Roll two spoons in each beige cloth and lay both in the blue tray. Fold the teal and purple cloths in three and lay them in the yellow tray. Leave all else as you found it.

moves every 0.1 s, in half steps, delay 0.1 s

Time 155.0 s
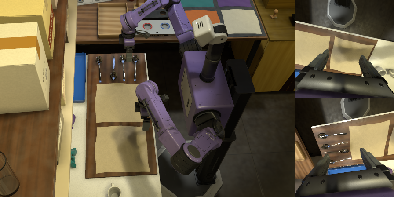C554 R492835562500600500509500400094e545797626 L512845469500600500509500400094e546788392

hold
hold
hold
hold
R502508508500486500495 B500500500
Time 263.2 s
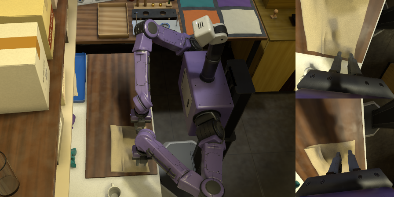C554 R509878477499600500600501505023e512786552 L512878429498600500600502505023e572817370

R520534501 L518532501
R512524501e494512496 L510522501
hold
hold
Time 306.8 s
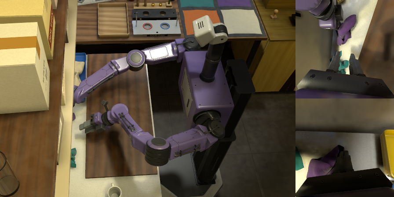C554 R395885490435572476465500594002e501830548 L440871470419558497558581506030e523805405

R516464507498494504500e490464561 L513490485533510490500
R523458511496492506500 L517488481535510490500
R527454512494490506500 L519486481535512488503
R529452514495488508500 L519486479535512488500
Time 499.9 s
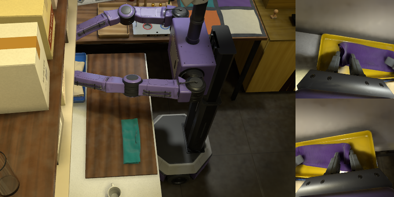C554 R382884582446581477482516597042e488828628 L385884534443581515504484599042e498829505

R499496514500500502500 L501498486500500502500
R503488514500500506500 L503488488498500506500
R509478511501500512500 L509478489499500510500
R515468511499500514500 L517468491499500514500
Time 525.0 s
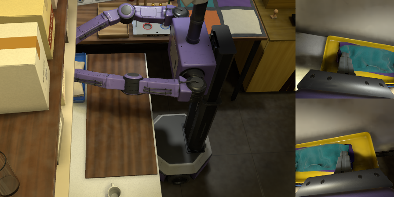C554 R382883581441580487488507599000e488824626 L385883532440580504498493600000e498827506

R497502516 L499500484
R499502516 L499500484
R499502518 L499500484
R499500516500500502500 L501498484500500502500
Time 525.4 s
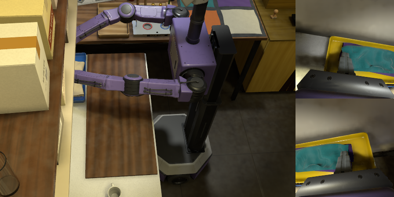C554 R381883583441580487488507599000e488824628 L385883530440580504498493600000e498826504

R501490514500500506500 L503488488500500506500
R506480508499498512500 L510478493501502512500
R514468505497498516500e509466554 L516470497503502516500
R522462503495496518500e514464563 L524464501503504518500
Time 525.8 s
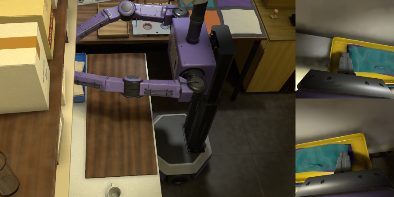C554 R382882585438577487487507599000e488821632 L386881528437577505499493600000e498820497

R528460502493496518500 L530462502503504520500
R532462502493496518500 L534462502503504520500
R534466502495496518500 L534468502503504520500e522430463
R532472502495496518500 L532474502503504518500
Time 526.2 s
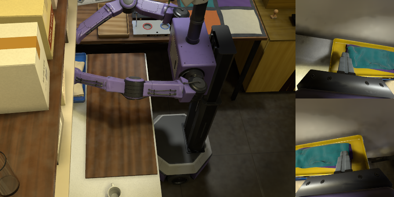C554 R386876586431570483485508598000e491815642 L390875528429570507501492600000e501809488

R524482501 L524482503
hold
R506496498
hold
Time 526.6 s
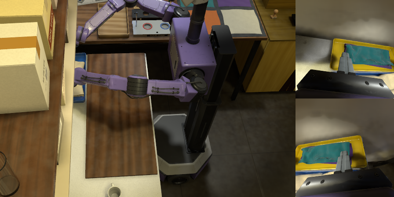C554 R390873586427565481483509598000e493812646 L393872528425565509504491600000e503804486

hold
hold
L502500500
hold
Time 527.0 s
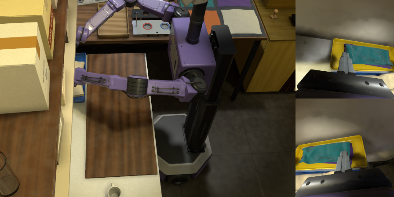C554 R389873586427565481483509598000e493812646 L393872528425565509504491600000e503804486

R506494502 L508496500
R518486503 L520486499
R532476506 L534478500
R547468507 L548470499
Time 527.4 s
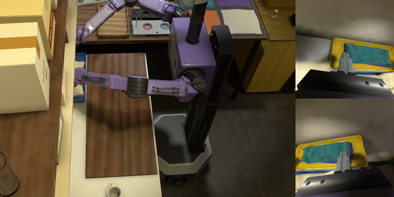C554 R391872586427565481482509598000e494811648 L395872528425565509503491600000e504802485

R559468510500500500510 L560470498500500500510
R567472512500500500507e531476552 L570472498500500500507
R575478513500500500508e536480558 L578478497500500500513
R585482515e538484560 L588482497
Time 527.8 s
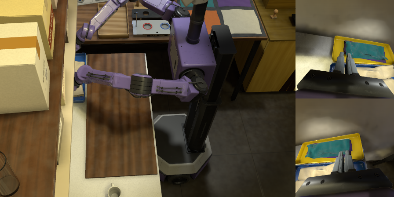C554 R399867587426565481482509598004e498806655 L404867528425565509503491600004e509794480

R591482518500500500517e544484563 L594484494500500500515
R597482520e548486565 L602484492
R602482522500500496513e550486561 L604484492500500496513
R602480524501500490500e552484557 L606480489501500490500
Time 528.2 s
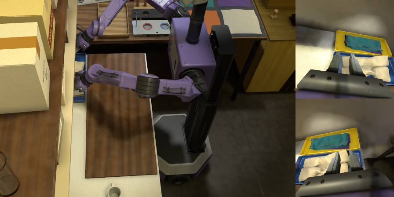C554 R413865590426565481482509598042e505804665 L418865527424565509504491600042e516787473

R602478526501500484514e553482553 L603478488501500484513
R600478526501500480500e555484551 L603476484501500480500
R598476528503500478513e555486547 L601476482501500478513
R596476528503500478500 L599476480501500478500
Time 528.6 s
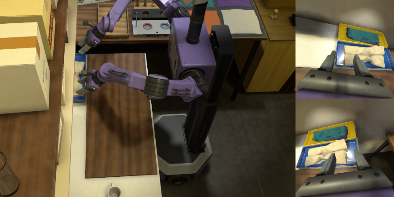C554 R429861594431570481483510598069e513802673 L434861525429570509503490599068e525780467

R592474528503500478510 L593476480501500478511
R586476527503500478500 L589476480501500478500e562476466
R580476525503500478500 L581476479501500478500e558482466
R572478526503500478500 L575478479501500478500e554488467
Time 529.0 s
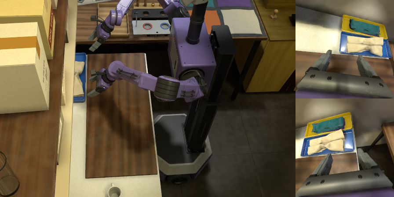C554 R443857599439577482484511598080e521801679 L448857522437577509502489599080e535776461

R566480524501500478500 L567480480503500478500e548496467
R557482520501500478500 L559482482503500478500
R543484515501500480500 L545486487503500480500
R527490510 L528490492
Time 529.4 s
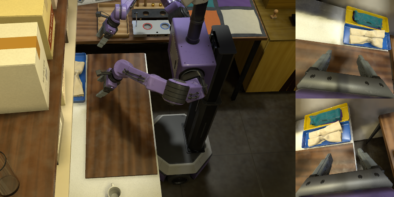C554 R453854602448583482486512598080e527801683 L459854519446584510500488599080e542776456

hold
hold
hold
hold
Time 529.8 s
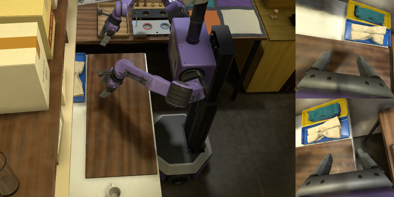C554 R455853603452586483486512598080e527801683 L461853518450586511500487599080e543776456

hold
hold
hold
hold
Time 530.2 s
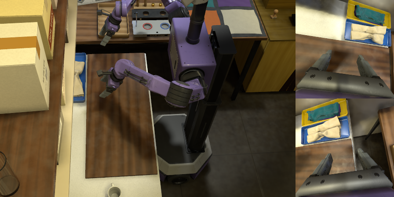C554 R455853603452586483486512598080e527801683 L461853518450586511500487599080e543776456

hold
hold
hold
hold
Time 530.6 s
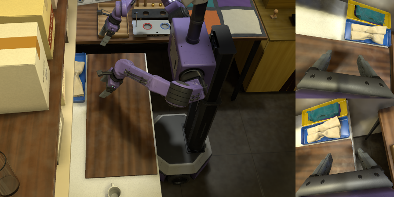C554 R455853603452586483486512598080e527801683 L461853518450586511500487599080e543776456

done
